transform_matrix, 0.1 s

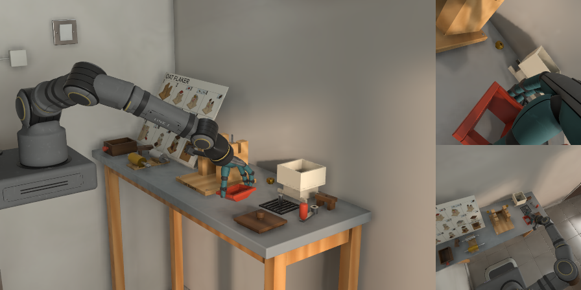R 471 -353 62, 7 -1 -100, 99 14 7, 81, tips 12 -9 104, 18 85 105, 4 85 105. Base. Camera -382 -1525 610, 54 79 -28, 83 -56 -1
matrix: -0.136 0.988 0.071 0.471 0.991 0.137 -0.008 -0.353 -0.017 0.069 -0.997 0.062; gripper: 0.081; thumb: 0.012 -0.009 0.104; index: 0.018 0.085 0.105; middle: 0.004 0.085 0.105
base: 0.000 0.000 0.000

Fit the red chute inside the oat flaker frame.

matrix: -0.088 0.984 0.155 0.472 0.995 0.096 -0.039 -0.369 -0.053 0.151 -0.987 0.124; gripper: 0.067; thumb: 0.013 0.010 0.107; index: 0.017 0.076 0.107; middle: 0.004 0.076 0.105
